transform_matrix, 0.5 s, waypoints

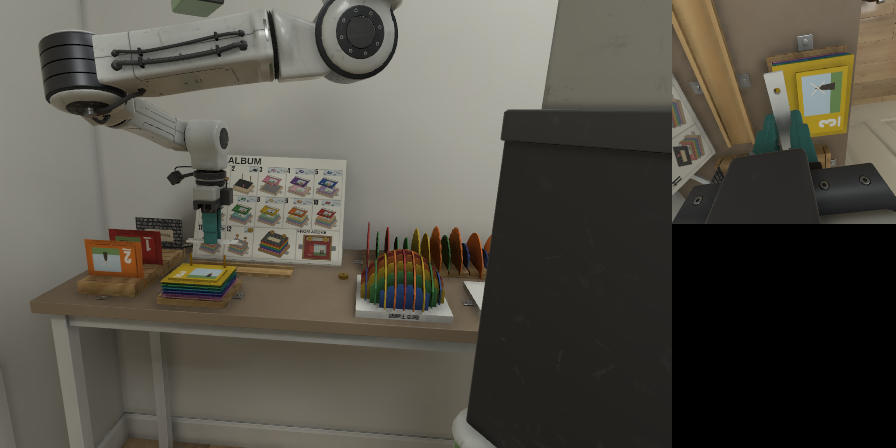R 706 120 95, 0 0 -100, -86 52 1, 17. Base. Camera -217 330 372, 84 -49 -25, -49 -87 4
matrix: -0.516 -0.856 -0.005 0.706 -0.856 0.516 0.003 0.120 0.000 0.006 -1.000 0.095; gripper: 0.017
base: 0.000 0.000 0.000

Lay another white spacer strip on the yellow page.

matrix: -0.553 -0.833 0.000 0.712 -0.833 0.553 0.000 0.131 0.000 0.000 -1.000 0.074; gripper: 0.010
